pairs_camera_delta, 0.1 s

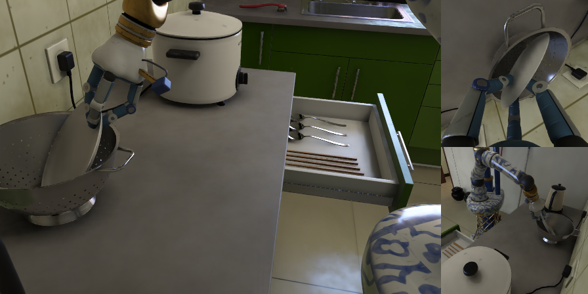R -210 -46 666, -47 83 29, -78 -24 -58, 0, tips 0 -10 145, 4 2 146, -6 2 146. Camera 1259, 2 -85 -53

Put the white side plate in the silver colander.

position x=+0 y=+0 z=+0 grip=+28 thumb thumb_x=+0 thumb_y=+19 thumb_z=-13 index index_x=-27 index_y=-16 index_z=-25 middle middle_x=+26 middle_y=-14 middle_z=-23
